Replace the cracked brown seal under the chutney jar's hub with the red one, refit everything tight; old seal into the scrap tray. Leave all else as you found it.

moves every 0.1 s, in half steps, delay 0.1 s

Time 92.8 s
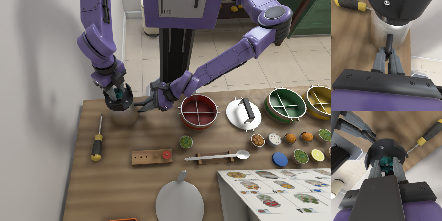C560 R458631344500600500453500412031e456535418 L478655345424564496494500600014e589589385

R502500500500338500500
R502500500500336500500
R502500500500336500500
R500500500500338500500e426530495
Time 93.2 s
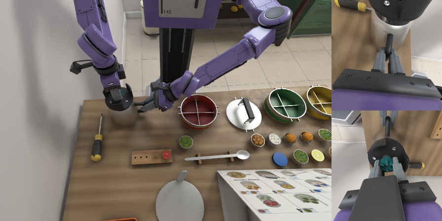C560 R458631344500600500539500408031e443537417 L478655345423564496494500600014e590589385

R500500502500338500500
R500500502500338500500
R500498502500338500500
R500498500500338500500
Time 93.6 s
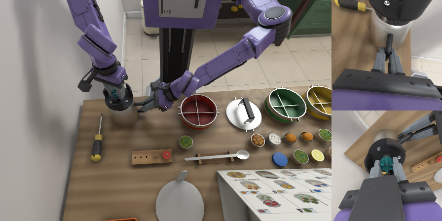C560 R458631344500600500596500474031e431542416 L478655345424564496494500600014e589589385

R500498500500346500500
R500498500500386500500
hold
hold
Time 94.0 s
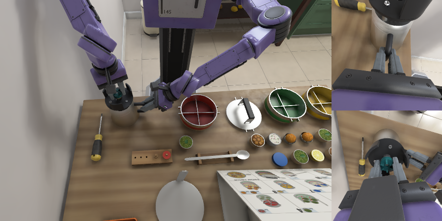C560 R458631344500600500584500554031e422549415 L478655345424564496494500600014e589589385

hold
hold
hold
R500498500500550500511
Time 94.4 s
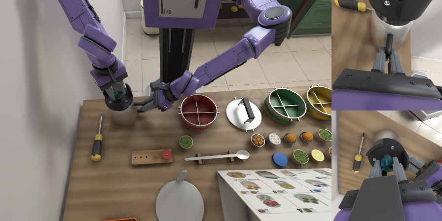C560 R458631344500600500578500563031e421550415 L478655345424564496494500600014e589589384

R500500500500600500500
R500500500500642500500
R500500500500656500500
R500500500500660500500
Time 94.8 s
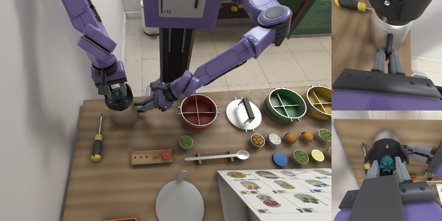C560 R458631344500600500599500517042e425547415 L478655345424564496494500600014e589589384

R500498500500662500500
R500498500500664500500
R500500500500664500500
R500500500500662500500
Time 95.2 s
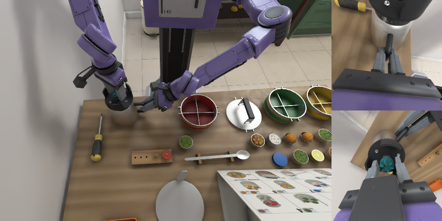C560 R458631344500600500575500433042e435540417 L478655345424564496494500600014e589589384

R500500500500662500500
R500500500500662500500
R500500500500662500500
R500498500500662500500
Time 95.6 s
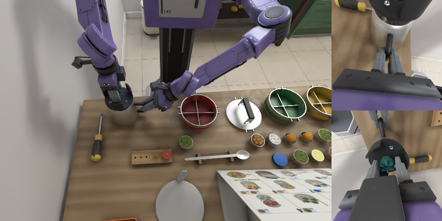C560 R458631344500600500494500400042e448536417 L478655345424564496494500600014e589589384

R500500500500662500500
R500500498500662500500
R500500498500654500500e574506497
R500500498500612498500
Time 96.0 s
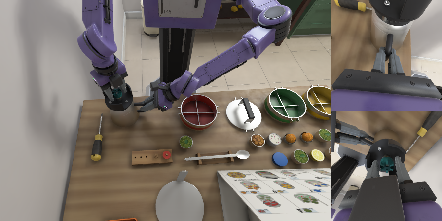C560 R458631344499600500419499442042e460535418 L478655345424564496494500600014e589589384

R500500500500564498500
hold
hold
hold
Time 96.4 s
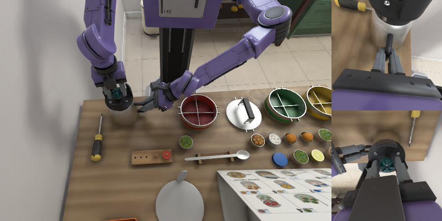C560 R458631344500600500403500477042e467535417 L478655345424564496494500600014e589589384

hold
R502500500500450502460
R502500500500400502460
R500498500500358502467
R498498500500342500500e430498501
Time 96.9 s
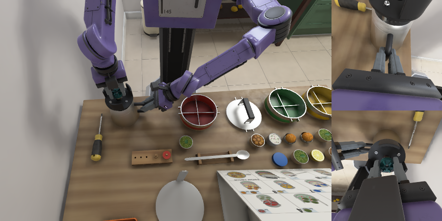C560 R458631344500600500409500459033e464535418 L478655345423564496494500600014e589589384

R498498500500338500500
R500498500500338500500
R500498500500338500500
R500498500498338500500
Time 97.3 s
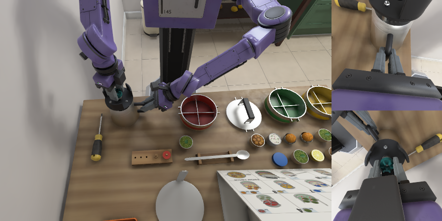C560 R458631344500600500474500404033e453535417 L478655345423564496494500600014e589589385

R500498500498338500500
R500498500498338500500
R500498500500338500500
R500498500500338498500
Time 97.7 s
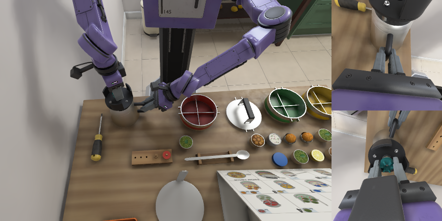C560 R458631344499600500559500419033e440538417 L478655345423564496494500600014e589589385

R500498500500336498500
R500498500500338498500
R500498500500338498500
R500498500500346500500
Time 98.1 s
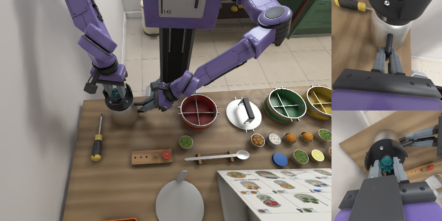C560 R458631344500600500600500496033e428544416 L478655345423564496494500600014e590589385

R500498500500388500500
R500498500500436498500
hold
hold
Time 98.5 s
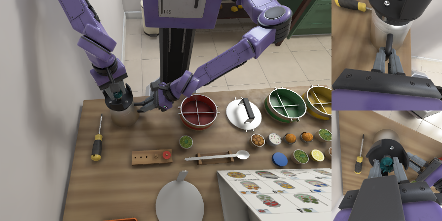C560 R458631344500600500580500560033e421550415 L478655345424564496494500600014e589589385

R500498500500498500500
hold
R500498502500526500510
R500498502500574500509
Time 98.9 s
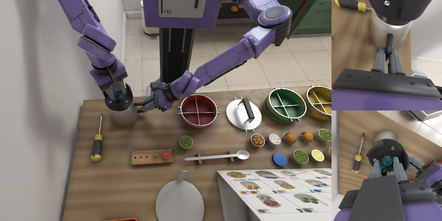C560 R458631344500600500578500563033e420551415 L478655345423564496494500600014e589589385

R500498502500620500500
R502500500500650500500
R502500500500660500500
R500500498500662500500
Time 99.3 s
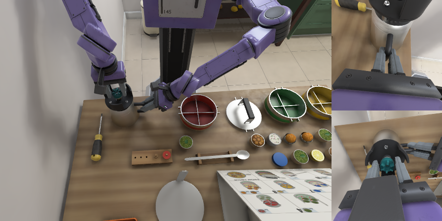C560 R458631344500600500600500506042e425546416 L478655345423564495494500600014e589589385

R500500500500662500500
R500500500500662500500
R500498500500662500500
R500498500500662500500
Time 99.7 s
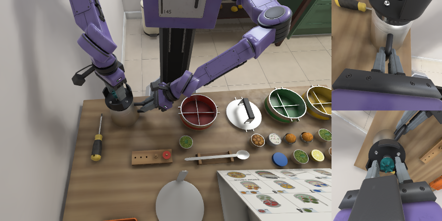C560 R458631344500600500567500426042e437539417 L478655345424564495494500600014e589589385

R500498498500662500500
R500500500500662500500
R500500498500662500500e586490501
R498500500500662500500
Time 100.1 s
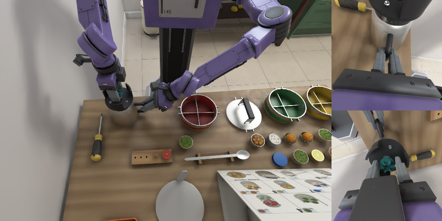C560 R458630344500600500484500401042e449535418 L478655345424564495494500600014e589589384

R500500500500662500500
R500500500500662500500
R500500500500636500500
R500500500500588500500
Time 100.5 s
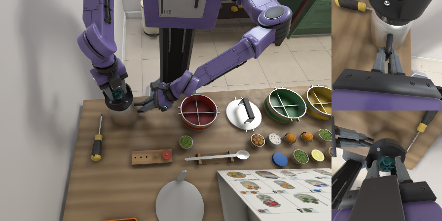C560 R458631344500600500413500451042e462535418 L478655345424564495494500600014e589589384

hold
hold
hold
hold
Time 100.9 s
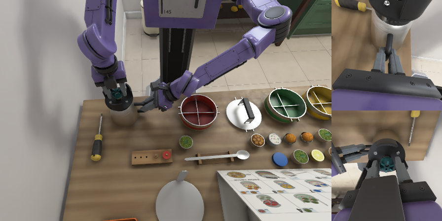C560 R458630344500600500403500477042e467535418 L478655345424564496494500600014e589589385

R500500500500450500460
R500500500500400500460
R500498500500358500460e440494500
R500498500500344500490
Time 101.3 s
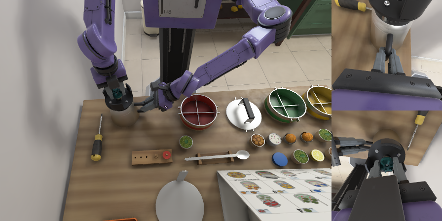C560 R458631344500600500414500449032e464535418 L478655345424564496494500600014e589589384

R500498500500340500490
R500498500500338500490
R500498500500336500500
R500498500500336500500
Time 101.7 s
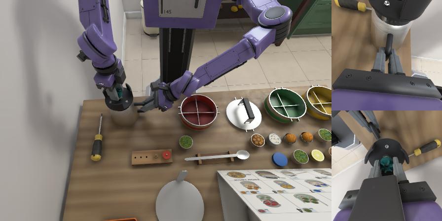C560 R458631344499600500484500401032e453535418 L478655345423564496494500600014e590589385

R500498500500338500500
R500498500500338500500
R500498500500338500500
R500498500500338500500
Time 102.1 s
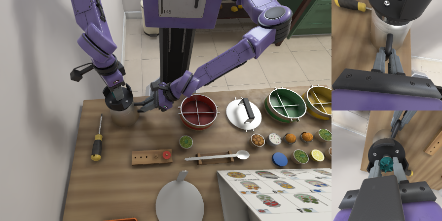C560 R458631344500600500568500426032e439538417 L478655345423564496494500600014e590589385

R500498500500338500500
R500498500500338500500
R500498500500338500500
R500498500500346500500
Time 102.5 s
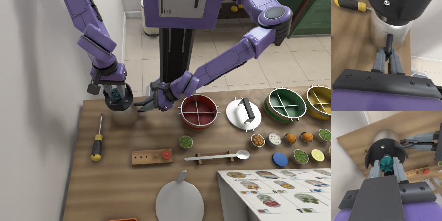C560 R458631344500600500600500507032e428544416 L478655345423564496494500600014e590589385

R500498500500388500500
R500498500500436500500
hold
hold
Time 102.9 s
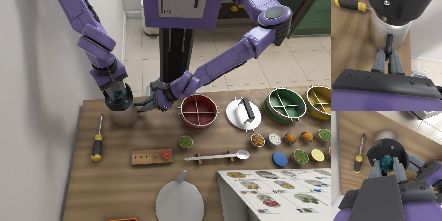C560 R458631344500600500579500562032e421551415 L478655345423564496494500600014e589589385

hold
hold
R500498502500550500510
R500498502500600500500
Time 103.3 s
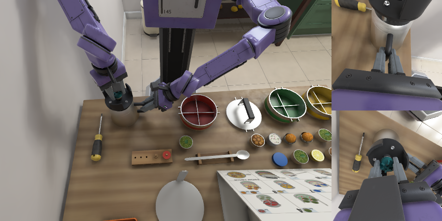C560 R458631344500600500578500563032e420551415 L478655345423564496494500600014e589589384

R500498502500642500500
R502500500500658500500
R500500500500662500500
R500500500500662500500
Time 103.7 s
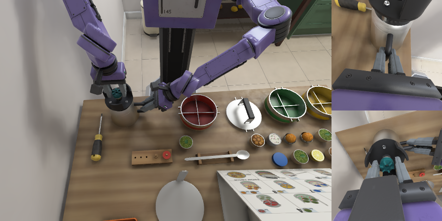C560 R458630344500600500600500495042e426545416 L478655345423564495494500600014e589589384

R500500500500662500500
R500500500500662500500
R500500500500662500500
R500498498500662500500e586474503
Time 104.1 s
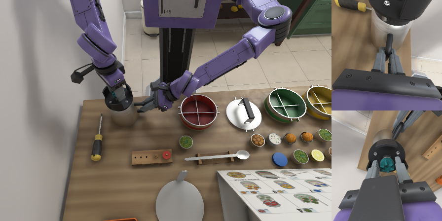C560 R458631344500600500558500419042e438539417 L478655345423564495494500600014e589589384

R500498500500662500500
R500498498500662500500
R500500500500662500500
R500500500502662500500
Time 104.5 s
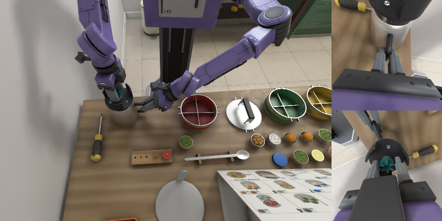C560 R458630344500600500472500404042e451535418 L478655345423564496494500600014e589589384

R500500500500662500500
R500500500500654500500
R500500500500612500500
R500500500500564498500
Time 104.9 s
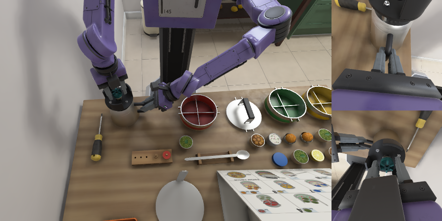C560 R458630344499600500408499460042e463535418 L478655345423564496494500600014e589589384

hold
hold
hold
hold
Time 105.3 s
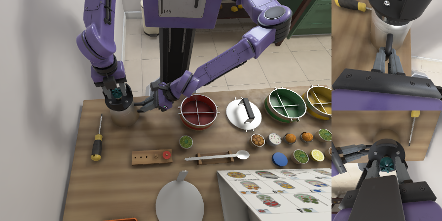C560 R458630344500600500403500477042e466535418 L478655345423564496494500600014e589589384

R500500500500450502460e488500502
R500500500500400502460
R500498500500358500462
R500498500500342500500
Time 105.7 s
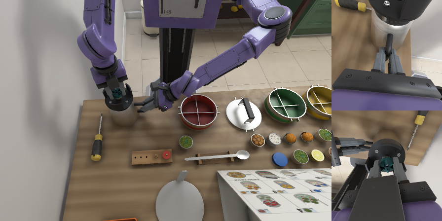C560 R458630344500600500414500450033e464535418 L478655345423564496494500600014e589589385

R500498500500338500500
R500498500498338500500
R500498500500338500500e424508499
R500498500498338500500
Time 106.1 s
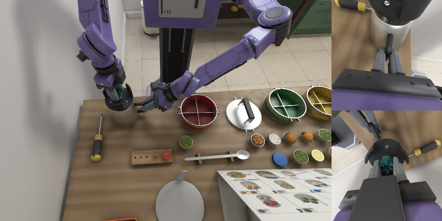C560 R458630344500600500485500401033e452535418 L478655345423564496494500600014e590589385

R500498500498338500500
R500498500498338500500
R500498500498338500500
R500498500498338500500
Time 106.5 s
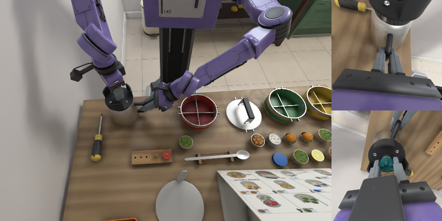C560 R458630344500600500568500426033e440538417 L478655345423564496494500600014e590589385

R500498500500338500500
R500498500500338500500
R500498500500338498500
R500498500500346498500
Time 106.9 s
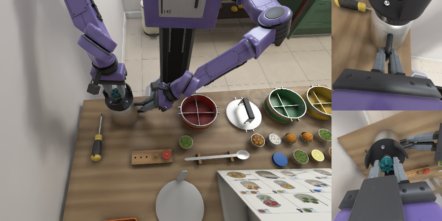C560 R458630344500600500600500507033e428544416 L478655345423564496494500600014e590589384

R500498500500386500500
hold
hold
hold
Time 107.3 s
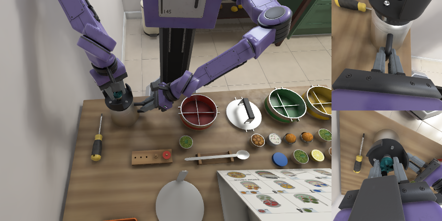C560 R458630344500600500579500562033e421550415 L478655345423564496494500600014e589589385

hold
hold
R500498500500548498510
R500498500500598498509
R500498502500642500500
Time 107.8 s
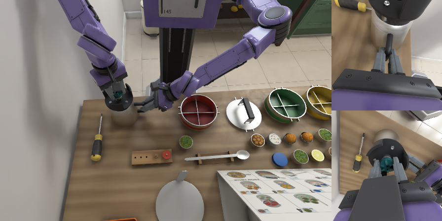C560 R458630344500600500580500560037e421550415 L478655345423564496494500600014e589589384

R500500502500658500500
R500500500500662500500
R500500500500662500500
R500500500500662500500
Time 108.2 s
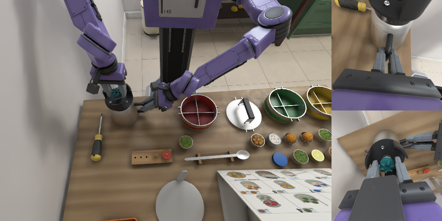C560 R458630344500600500599500483042e429543416 L478655345423564496494500600014e589589384

R500498500500662500500
R500500500502662500500
R500498498502662500500
R500500498500662500500
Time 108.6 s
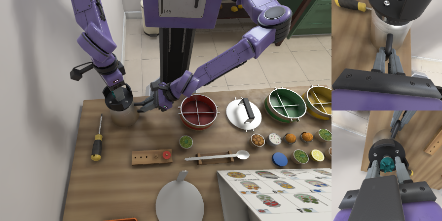C560 R458630344500600500549500413042e441537417 L478655345423564496494500600014e589589384

R500500500500662500500
R500500500500662500500
R500500500500662500500e584498501
R500500500500662500500
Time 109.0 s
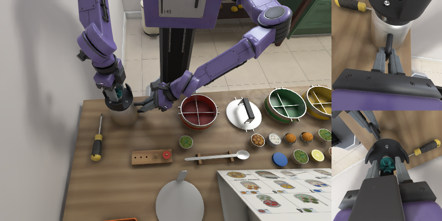C560 R458630344500600500462500407042e454535418 L478655345423564496494500600014e589589384

R500498500500654500500
R500498500500614500500
hold
hold
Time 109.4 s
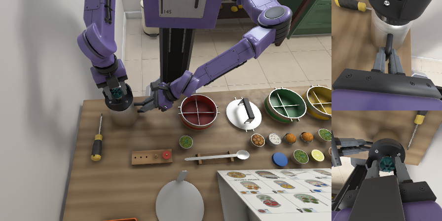C560 R458630344500600500406499467042e466535418 L478655345423564496494500600014e589589384

hold
hold
hold
R500500500500450500460
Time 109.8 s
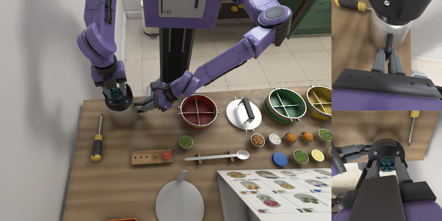C560 R458630344499600500403499477042e467535418 L478655345423564496494500600014e589589385

R500500500500400500460
R500500500500358500460e438494500
R500500500500344500490
R500500500500340500490
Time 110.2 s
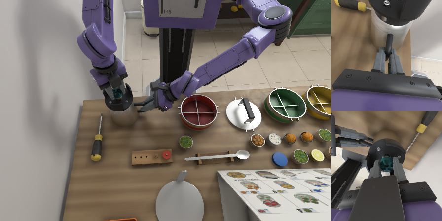C560 R458630344499600500427500432032e462535418 L478655345423564496494500600014e589589385

R500500500500338500490
R500500500500336500500
R500500500500336500500
R500500500500338500500
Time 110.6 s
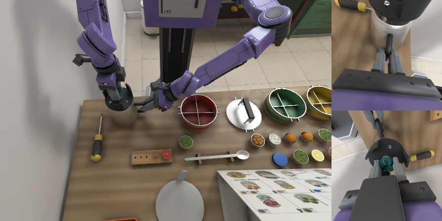C560 R458630344500600500507500400032e449535418 L478655345423564496494500600014e589589385

R500500500500338500500
R500500500500338500500
R500500500500338500500e430534495
R500500500500338500500
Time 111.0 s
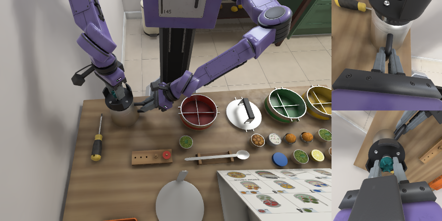C560 R458630344500600500582500443032e436539417 L478655345423564496494500600014e589589385

R500498500500338500500
R500498500498338500500
R500498500498346500500
R500498500498388500500
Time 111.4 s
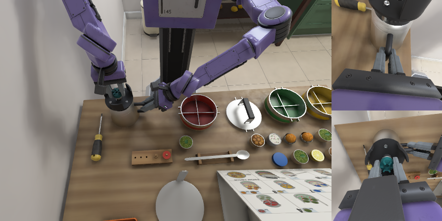C560 R458630344500600500596500529032e426546416 L478655345424564496494500600014e589589385

R500498500498436500500
hold
hold
hold
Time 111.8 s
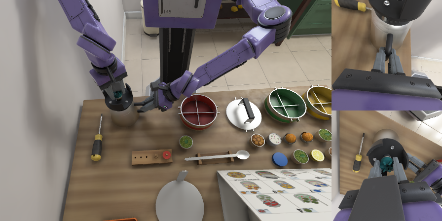C560 R458630344500600500578500563032e421550415 L478655345423564496494500600014e589589384

hold
R500500500500550500510
R500500500500600500500
R500500500500642500500
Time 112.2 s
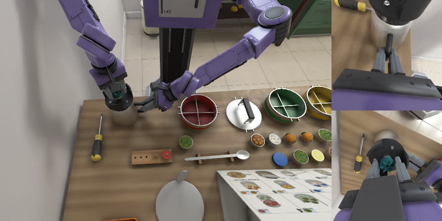C560 R458630344500600500584499554042e421550415 L478655345424564496494500600014e589589385

R500498500500656500500
R500500500500660500500
R500500500500662500500
R500500500500664500500
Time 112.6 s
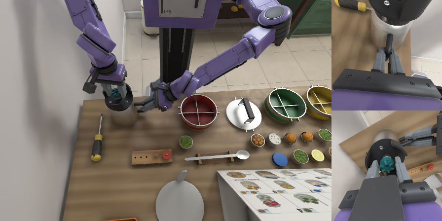C560 R458630344500600500596499473042e430543416 L478655345424564496494500600014e589589384

R500498498500656500500
R498498500500612500500
R498498498500564500500
R500500500
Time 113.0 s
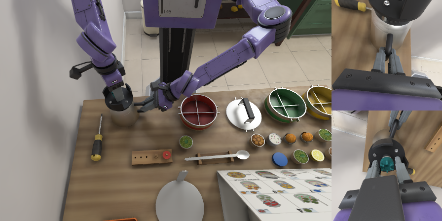C560 R458630344500600499549499413042e441537417 L478655345424564496494500600014e589589384

R500500500
hold
hold
R500500500500456500460
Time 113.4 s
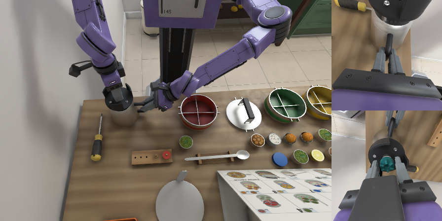C560 R458630344500600499544499410042e442537418 L478655345424564496494500600014e589589384

R500500500500412500460
R500498500500376500469
R500498500500362500500
R500498500500360500500
